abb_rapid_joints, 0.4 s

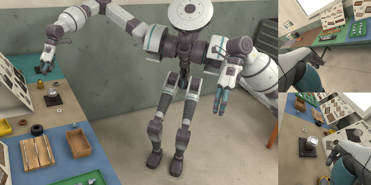R joints 87 120 -65 108 114 -39 -27, 475 -740 906, 2 -13 -99, 99 16 0, 23, tips 24 28 134, 25 89 135, 9 54 93. L joints 104 52 -28 129 69 -115 53, 619 256 1080, 0 0 -100, -100 0 0, 119, tips 21 14 152, 30 -130 154, 6 -130 154. Torso joints 279. Base. Camera 1646 207 1675, -82 -25 -52, -34 94 8
T_ROB_R: MoveAbsJ [87.4,120.3,-65.0,107.9,114.4,-38.8,-27.1], vmax, fine, tool0;
T_ROB_R: g_MoveTo 23.4;
T_ROB_R: Set_thumb [24.4,27.7,133.6];
T_ROB_R: Set_index [24.9,88.6,135.0];
T_ROB_R: Set_middle [8.6,54.4,92.8];
T_ROB_L: MoveAbsJ [103.9,52.4,-28.4,128.8,68.5,-115.3,53.0], vmax, fine, tool0;
T_ROB_L: g_MoveTo 119.0;
T_ROB_L: Set_thumb [21.4,13.5,151.9];
T_ROB_L: Set_index [29.9,-129.6,153.6];
T_ROB_L: Set_middle [5.8,-130.1,154.5];
Set_torso [279.2];
Set_base [0.0,0.0,0.0];

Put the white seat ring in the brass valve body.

T_ROB_R: MoveAbsJ [77.4,115.0,-52.8,112.3,102.6,-37.7,-5.9], vmax, fine, tool0;
T_ROB_R: g_MoveTo 23.2;
T_ROB_R: Set_thumb [24.5,28.0,133.6];
T_ROB_R: Set_index [24.6,88.7,135.0];
T_ROB_R: Set_middle [8.6,54.4,92.2];
T_ROB_L: MoveAbsJ [103.8,52.4,-28.3,128.9,68.6,-115.3,53.0], vmax, fine, tool0;
Set_base [0.0,-0.1,0.0];
